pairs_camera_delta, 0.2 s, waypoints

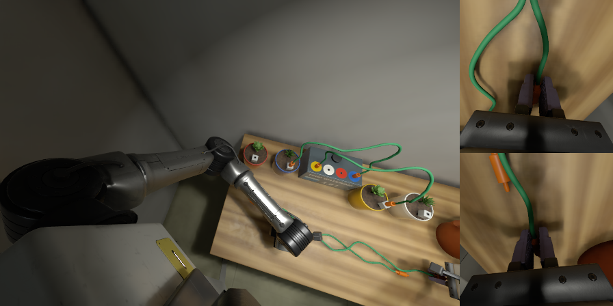R 696 414 582, 0 36 93, 25 -90 35, 13. L 182 295 643, 1 36 93, -23 91 -35, 13. Head 45 69. Camera 730, 0 -36 -93

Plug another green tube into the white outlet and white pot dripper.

R: position x=+1 y=-20 z=-53 rotation rx=+0.0 ry=+0.0 rz=+0.7 grip=-13 | L: position x=+2 y=-11 z=-28 rotation rx=-1.3 ry=+4.5 rz=-5.3 grip=-13 | head pan=+0.2 tilt=-0.1
